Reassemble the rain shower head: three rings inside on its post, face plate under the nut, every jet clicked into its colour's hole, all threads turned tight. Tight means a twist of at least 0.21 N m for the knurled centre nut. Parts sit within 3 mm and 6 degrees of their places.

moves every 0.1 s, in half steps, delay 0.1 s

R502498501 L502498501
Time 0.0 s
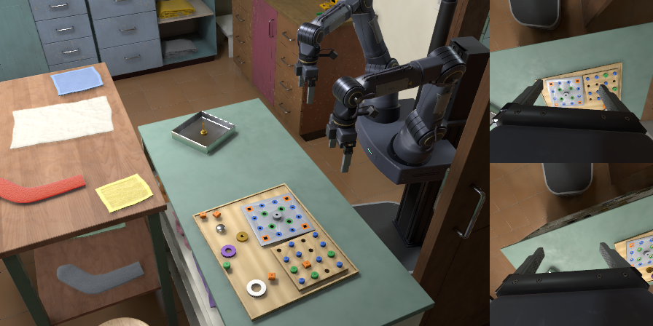C539 R553725626500600500516500401110e603660687 L568722529500600500516500401110e641660558

R501494503 L501492503
R502480504e500482500 L502478504e498482499
R502462504e500464500 L502462504e500464500
R503450502e500454500 L503450502e500454500
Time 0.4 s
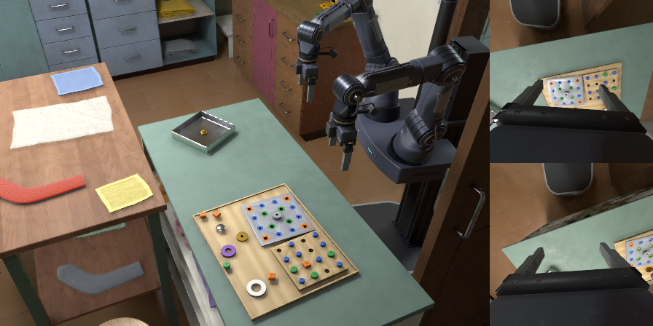C539 R553722626500600500516500401110e603659687 L568720529500600500516500401110e641659558

R502452501e498458499 L502452501e497456501
R501460503e498458499 L502458501e497458501
R501472503e498466499 L501472503e498466499
hold
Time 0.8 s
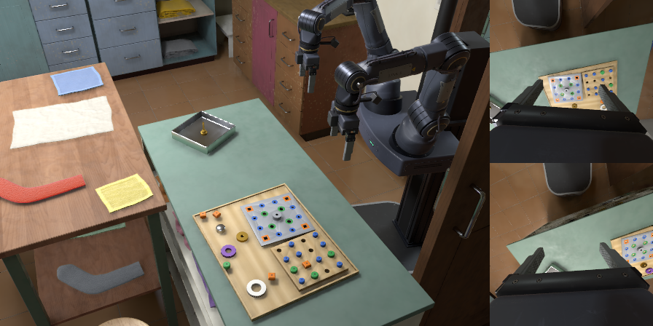C539 R553712626500600500516500401110e603648687 L568710529500600500516500401110e641648558

hold
hold
hold
hold
E507501
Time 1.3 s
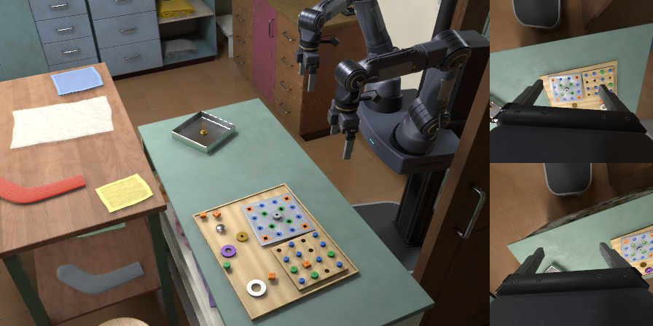C539 R553712626500600500516500401110e603648687 L568710529500600500516500401110e641648557

E529505
E562511
E594516
E616520
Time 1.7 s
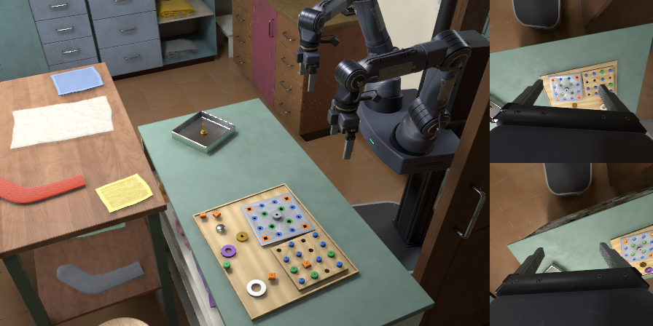C539 R553712626500600500516500401110e603648687 L568710529500600500516500401110e641648558

E617520
E600517
E567512
hold
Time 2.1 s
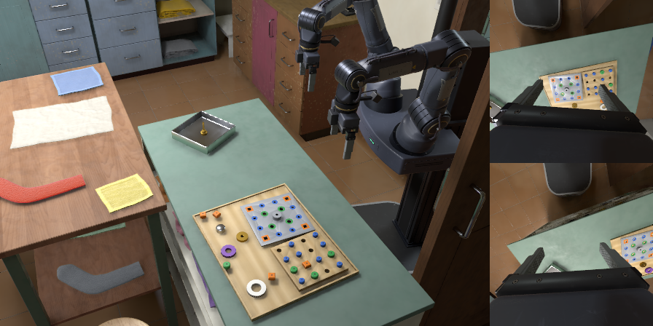C539 R553712626500600500516500401110e603648687 L568710529500600500516500401110e641648558

hold
hold
hold
hold
hold
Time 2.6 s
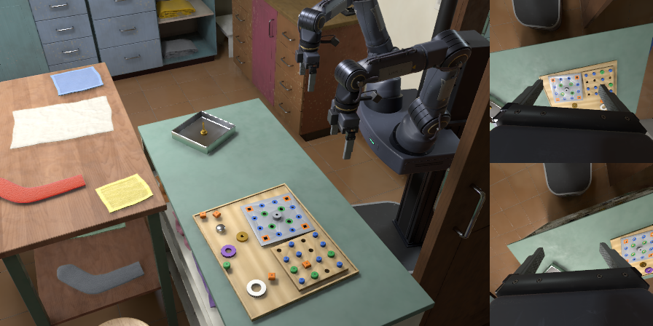C539 R553712626500600500516500401110e603648687 L568710529500600500516500401110e641648558

hold
B500501496
B501504488
B502507476
B503510466
B503514455
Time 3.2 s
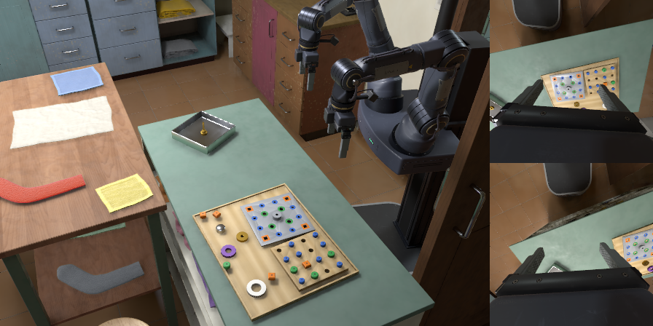C539 R552712629500600500513500401110e604648687 L564710531500600500513500401110e638648557

B504516447
B505518439
B506520431
B507523424
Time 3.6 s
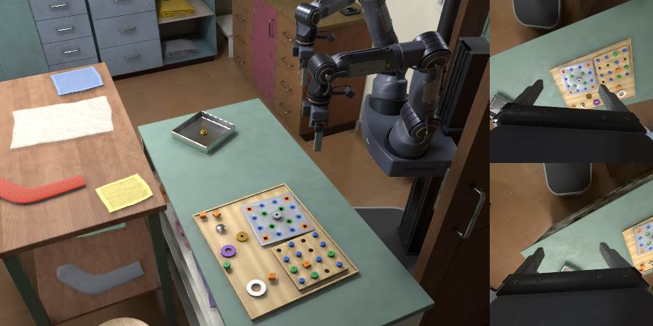C539 R550712640500600500495500400110e612648689 L545710542500600500495500400110e619648555

B507523423
B507524419
B507525417
B508525418
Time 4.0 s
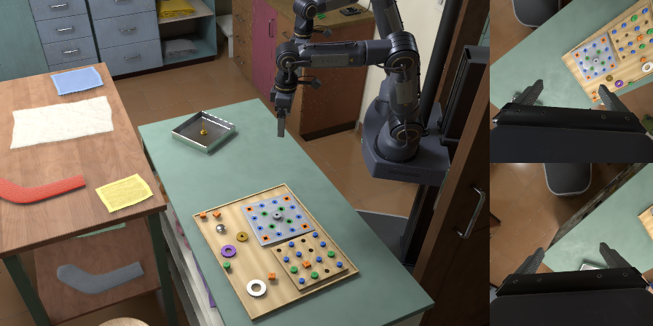C539 R550712656500600500472500404110e623648689 L522710562500600500472500404110e598648557

B508524420
B507523420
B506522425
B506520432
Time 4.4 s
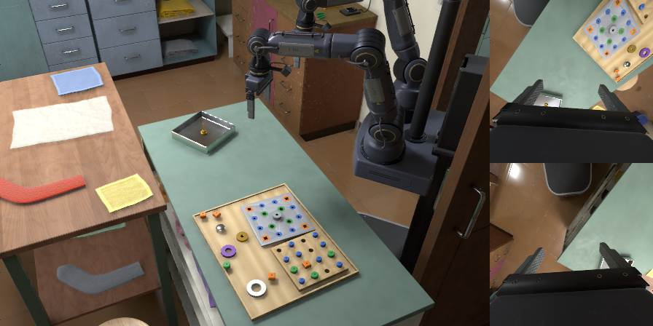C539 R554712672500600500451500413110e632648687 L505710586500600500451500413110e578648564

B505518440
B504515448
B503513457
B503510467
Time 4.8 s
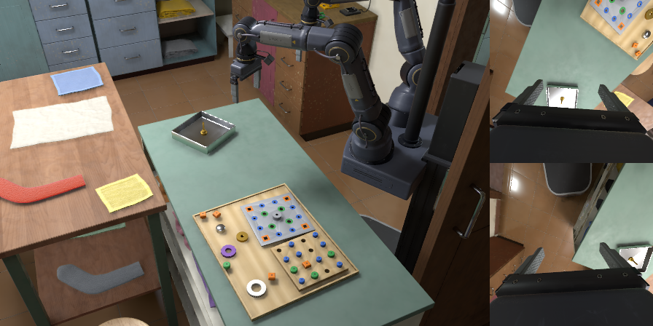C539 R559712681500600500438500421110e637648685 L498710604500600500438500422110e568648569

B502507478
B501503489
hold
hold
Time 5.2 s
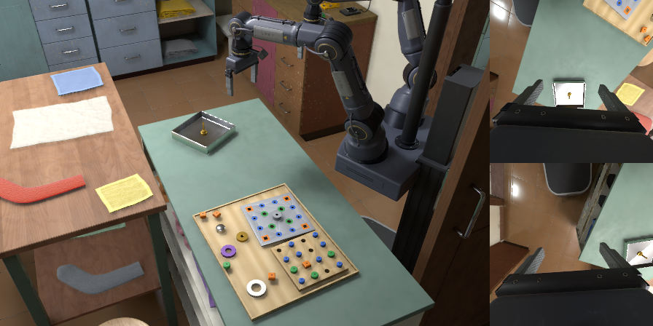C539 R561712685500600500433500426110e640648684 L495710613500600500433500426110e563648573

hold
hold
hold
hold
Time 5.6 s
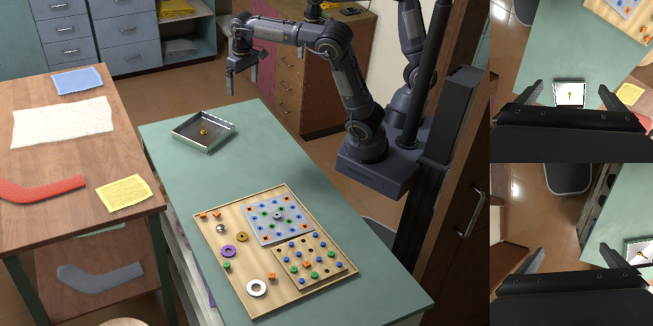C539 R562712685500600500433500426110e640648684 L495710613500600500433500426110e563648573

L506502489500492500462
L511508474500482500500
L517518449500476500500
L525528426500472500500
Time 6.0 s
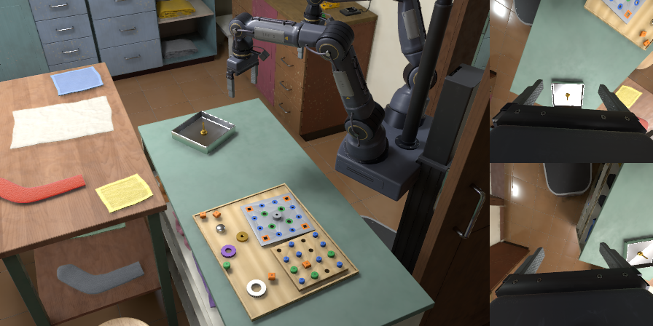C539 R562712685500600500433500426110e640648684 L496711609500600500439500421110e566647571

L529536406500470500500
L532538399500468500500
L533538395500466500500
L533540395500466500500
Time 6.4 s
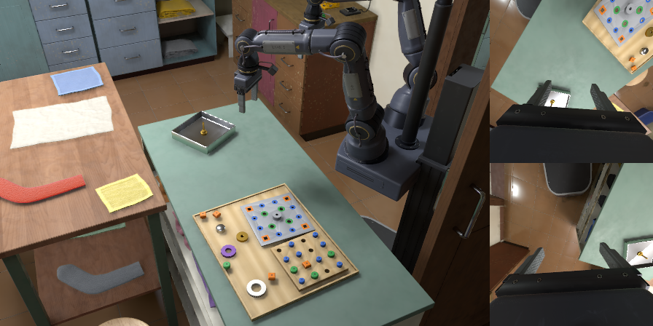C539 R562712685500600500433500426110e640648684 L502719590500600501458501409072e575645563

L533540395500466500500
L533540397498464499500
L533538397497462501500
L533538397499464502500
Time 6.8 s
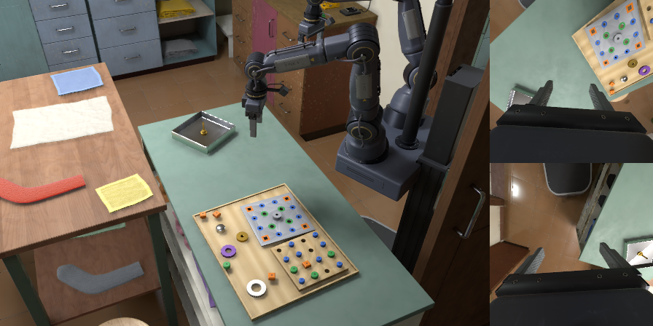C539 R562712685500600500433500426110e640648684 L508728568500600500482500402072e582644561

L534540393500462500500
L533540397500464500500
L531540396498464499500
L533540397498466499500
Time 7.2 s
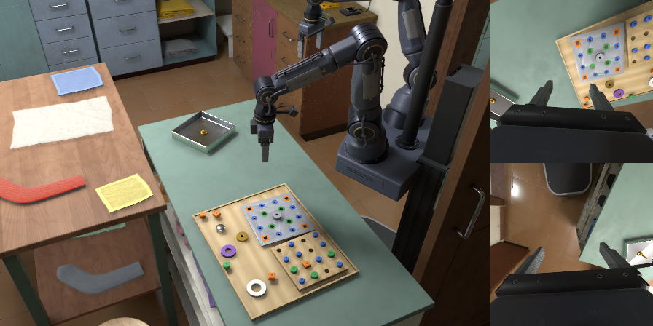C539 R562712685500600500433500426110e640648684 L513736549500600501506501400072e583643561

L533540395500468500500
L534540393500470500500
L531540396497472501500
L533540395497474501500
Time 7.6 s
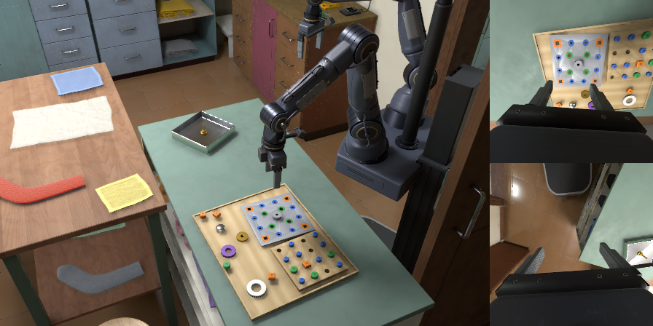C539 R562712685500600500433500426110e640648684 L521746524500600501532501405072e573646562

L530536405500480500500
L526530416500486500500
L520522439500492500500
L514512465
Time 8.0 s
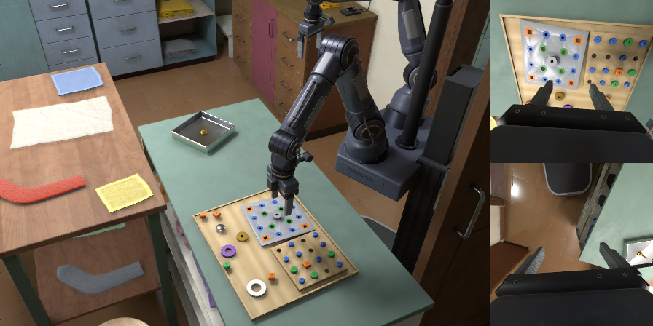C539 R561712685500600500433500426110e640648684 L526753505500600501544500410072e562652558

L508506484
L504500495497500501500
L503498499
hold
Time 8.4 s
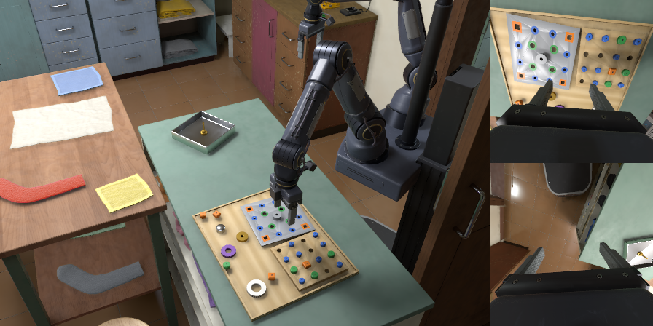C539 R562712685500600500433500426110e640648684 L527755502500600500545500410072e561652558

hold
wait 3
L504496501
L506496502
hold
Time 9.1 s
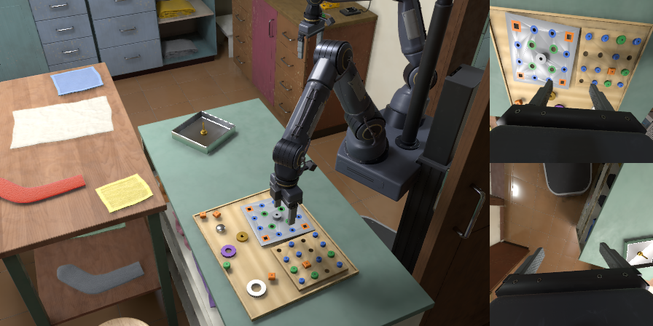C539 R562712685500600500433500426110e640648684 L527754502500600500545500410072e561652558

hold
hold
L497502491500500500497
L492506478500500500497
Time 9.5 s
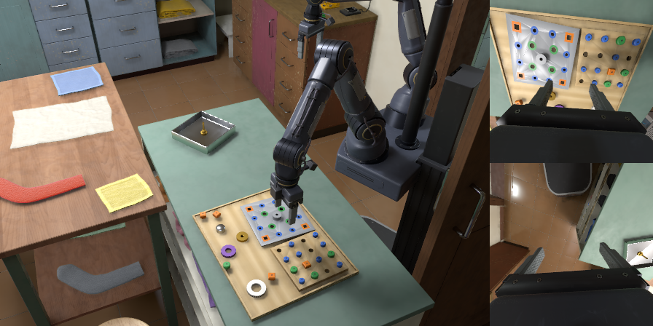C539 R562712685500600500433500426110e640648684 L527755501500600500545500410072e561653558

L483512456
L472520438
L465526423
L462528413
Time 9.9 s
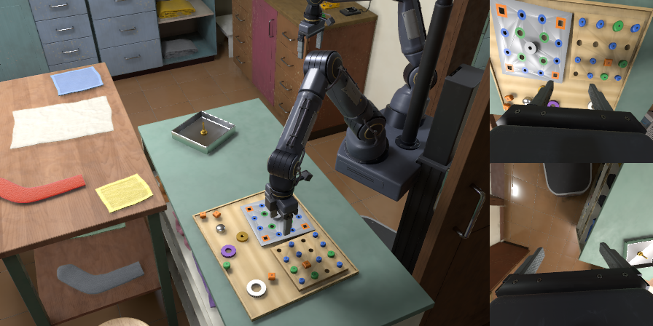C539 R561712685500600500433500426110e640648684 L521759490500600500545500410069e551662551

L460530404
L460530406
L460530406
L460532411
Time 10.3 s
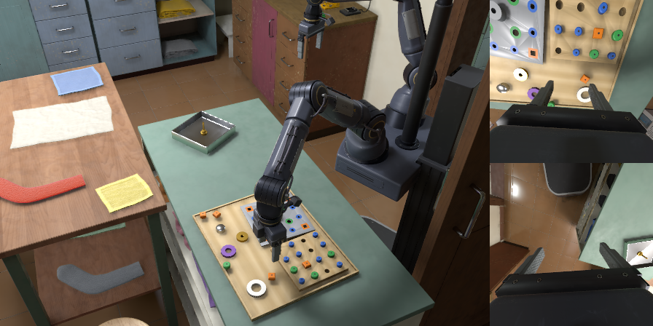C539 R562712685500600500433500426110e640648684 L512765470500600500544500410069e542681537

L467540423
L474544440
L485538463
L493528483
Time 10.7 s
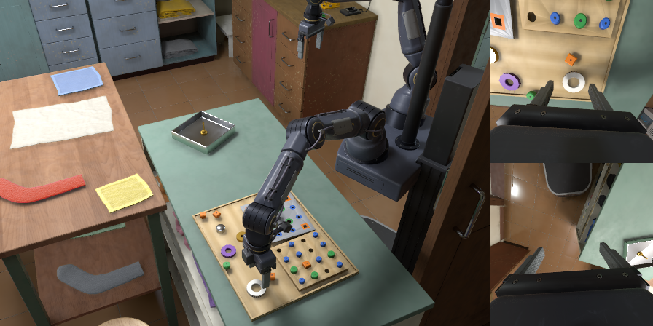C539 R562712685500600500433500426110e640648684 L506773458501600500544500410069e542697527

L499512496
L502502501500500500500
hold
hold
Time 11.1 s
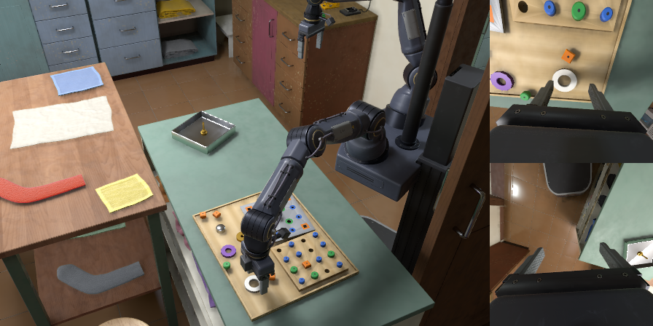C539 R562712685500600500433500426110e640648684 L506776456500600500545500410069e542702524

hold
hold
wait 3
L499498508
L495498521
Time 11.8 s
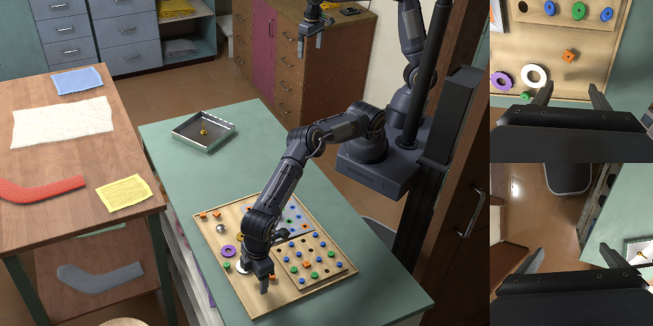C539 R562712685500600500433500426110e640648684 L506776456500600500545500410069e542702524

L483496543
L475496561
L472496571
L476498566
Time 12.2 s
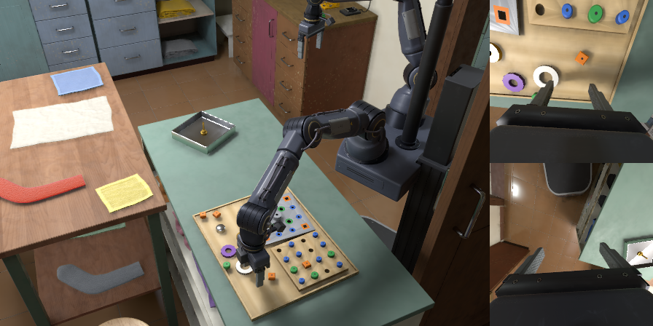C539 R562712685500600500433500426110e640648684 L502776464500600500544500410069e539696530

L481498551
L489498532
L497498514
L501496504
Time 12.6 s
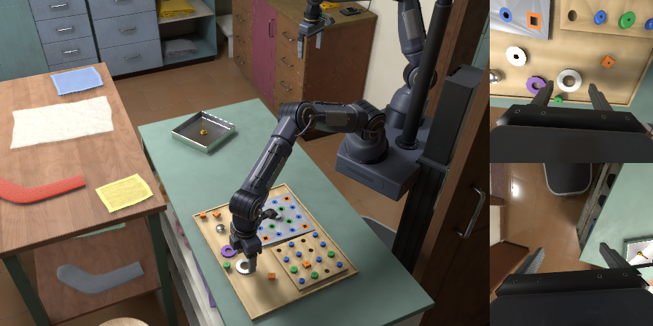C539 R562712685500600500433500426110e640648684 L497776475500600500545500410069e536689538

hold
hold
hold
L503508499
L502518501
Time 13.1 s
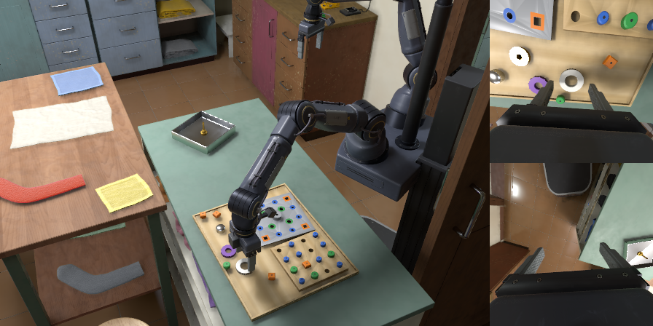C539 R562712685500600500433500426110e640648684 L497776476500600500545500410069e536689538

L502528501501500503500
L502532501
L502528501
L500518500
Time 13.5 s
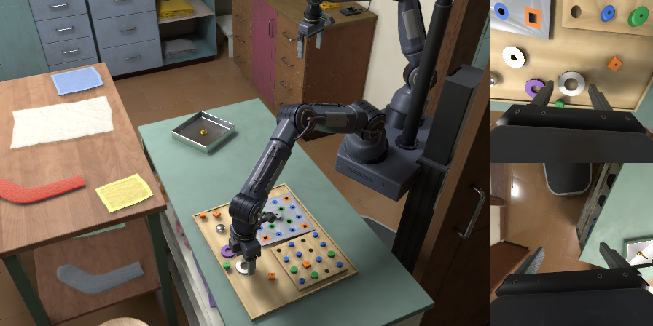C539 R562712685500600500433500426110e640648684 L497782476500600501544501410069e535693537

L502508501
hold
hold
L502496501500500500460
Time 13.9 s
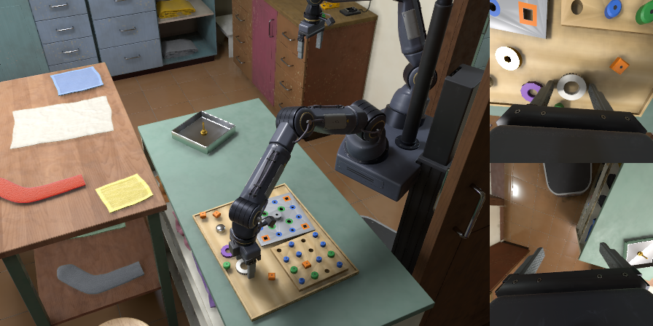C539 R562712685500600500433500426110e640648684 L497784476499600501544501410069e535694536

L502498501500500500460
L502498501500500500460
hold
L502498501500500500460
L503498499500500500490
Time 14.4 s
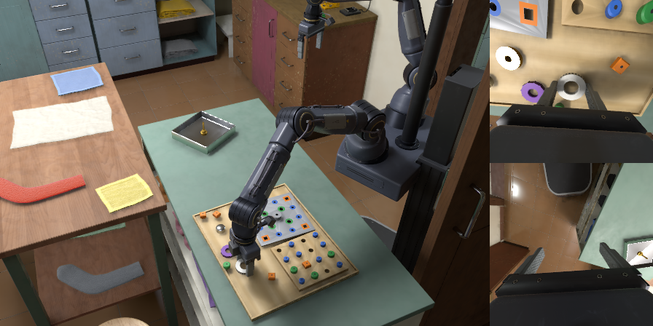C539 R562712685500600500433500426110e640648684 L497784476500600501545501410054e535694537

L504498499500500500490
L504498501500500500490
hold
L502498501
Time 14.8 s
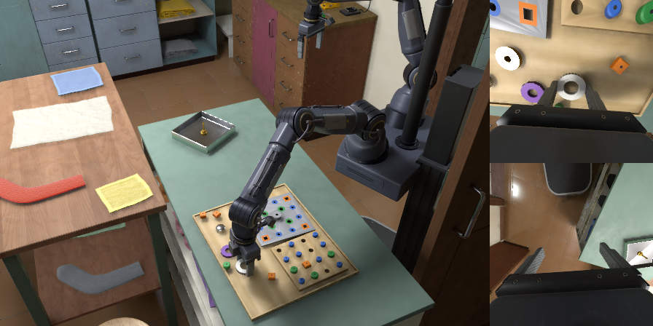C539 R562712685500600500433500426110e640648684 L497784476500600501544501410053e535694537

hold
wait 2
L503492499
L503484499
L502472501
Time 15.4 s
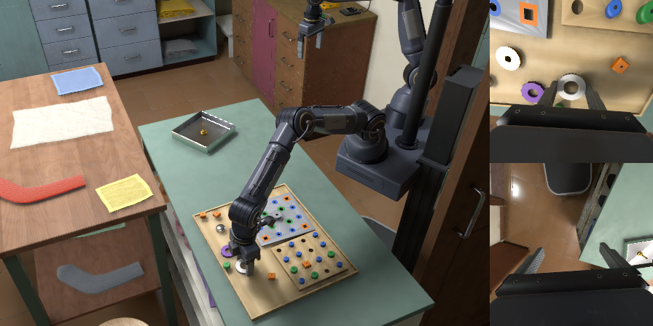C539 R562712685500600500433500426110e640648684 L497784476500600501544501410053e535694536

L503462503
L501442509
L499428521
L490430547
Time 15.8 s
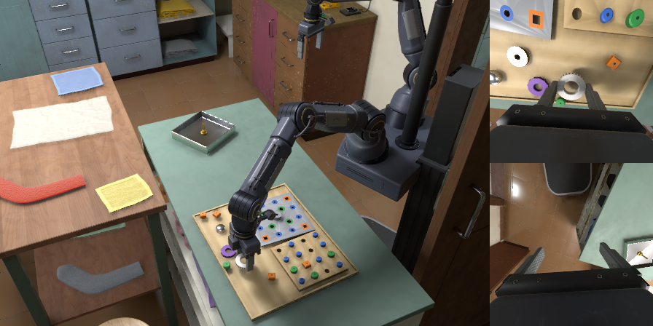C539 R562712685500600500433500426110e640648684 L497774477500600501545501410053e537687539

L483444575e499444559
L478466596
L478484604
L478494604
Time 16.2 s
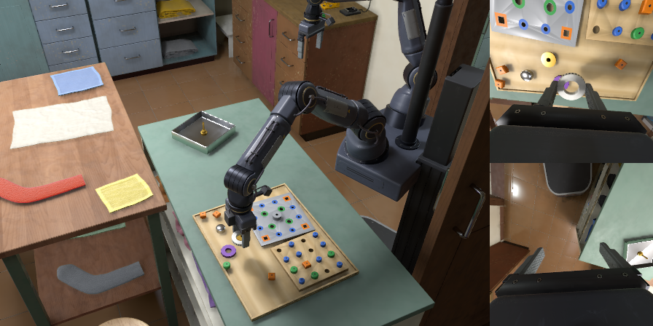C539 R562712685500600500433500426110e640648684 L493765493499600500544501410053e537675552

L478496604
L474496607
L474498607
L476498608
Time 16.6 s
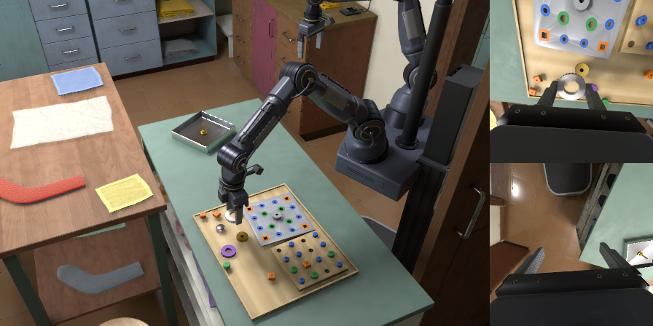C539 R562712685500600500433500426110e640648684 L488764512500600500545501410053e538669561

L476498608
L478496604
L478498604
L476496610
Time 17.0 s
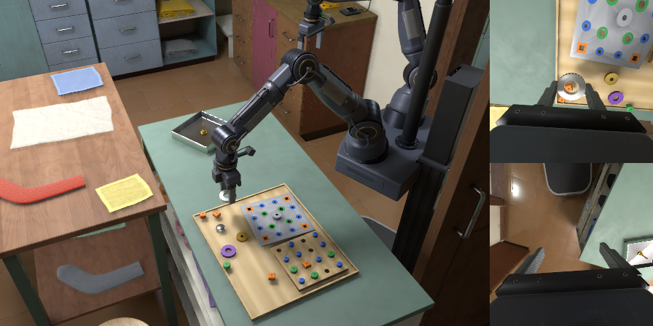C539 R562712685500600500433500426110e640648684 L482764534500600500545501410053e539665570

L477498606
L474498607
L475498606
L476496608
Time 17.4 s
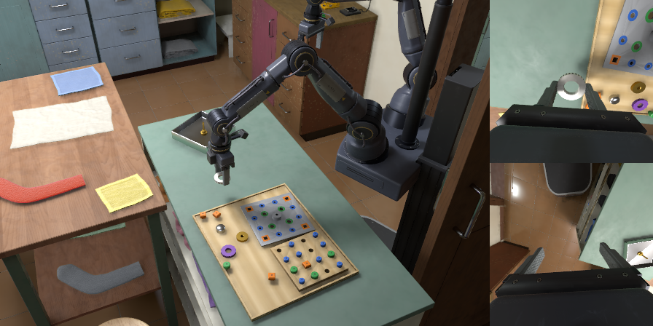C539 R562712685500600500433500426110e640648684 L477764557500600501545501410053e539664580

L477496606e493510557
L477496606e492516556
L474498607
L478498604
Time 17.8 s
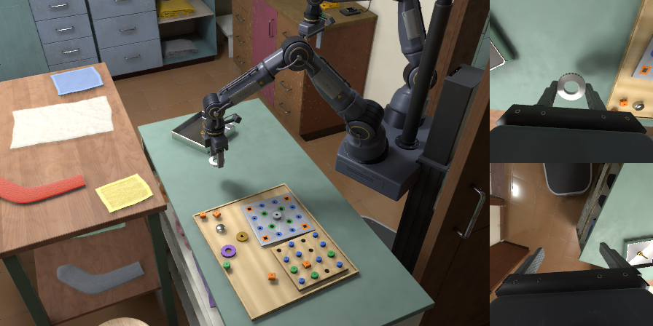C539 R562712685500600500433500426110e640648684 L470764582500600501545501410053e538666593

L477498606
L478498604
L474498607
L475496606
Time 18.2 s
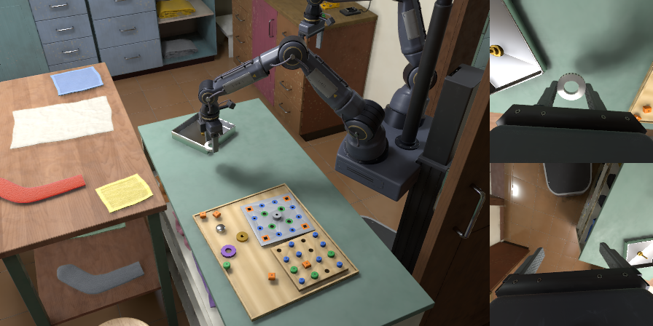C539 R562712685500600500433500426110e640648684 L465764604500600501545501410053e535672604

L477498606
L480500597
L483502583
L488504555
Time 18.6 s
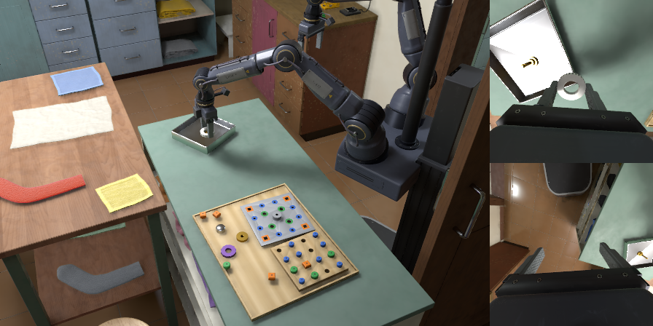C539 R562712685500600500433500426110e640648684 L459764626500600501545501410053e533681613

L495506534
L499502515
hold
hold
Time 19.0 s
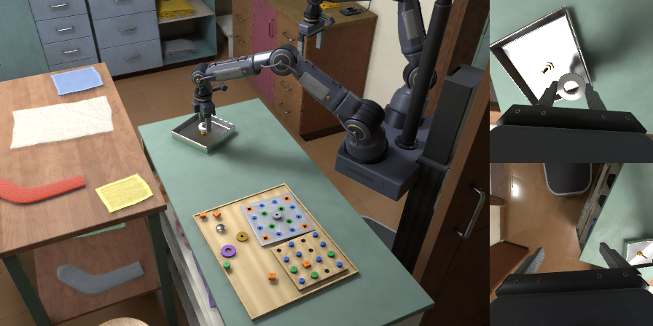C539 R562712685500600500433500426110e640648684 L458765632500600501545501410053e532684615

hold
hold
L499498508
L497498522
L492500542
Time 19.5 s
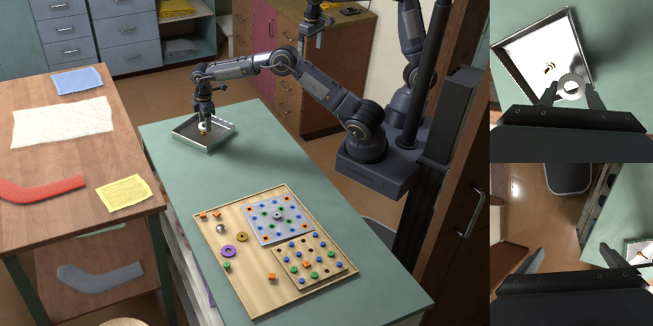C539 R562712685500600500433500426110e640648684 L457765634499600501545501411053e531685615

L489504558
L486508561
L488514555
L493532533
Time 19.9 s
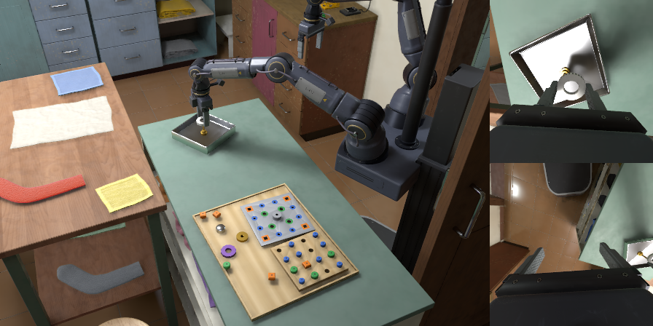C539 R562712685500600500433500426110e640648684 L454767646500600501545501410053e528696620

L499550515500500500500
L503556503
L504556501
L503542499
